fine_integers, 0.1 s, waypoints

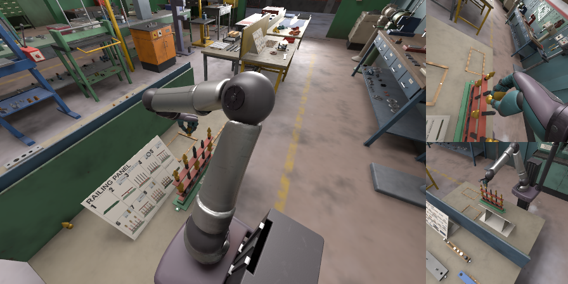R 372 -292 359, -4 2 -100, -30 -95 0, 3, tips 15 37 123, 24 57 125, 5 53 123, -10 43 56, -22 42 51. Base. Head -56 47. Camera -15 86 853, 38 -56 -73, -83 -56 0
37210,-29213,35898,-30939,4822,722,256,1547,3739,12313,2395,5681,12509,532,5309,12347,-994,4278,5560,-2191,4172,5108,0,0,0,-9819,8243

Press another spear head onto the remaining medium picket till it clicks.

33821,-34070,32461,-31407,6446,2039,0,1682,5106,11776,2225,4910,12238,535,5028,12205,-1004,4301,5524,-2123,4075,5178,77,6,0,-9656,8265
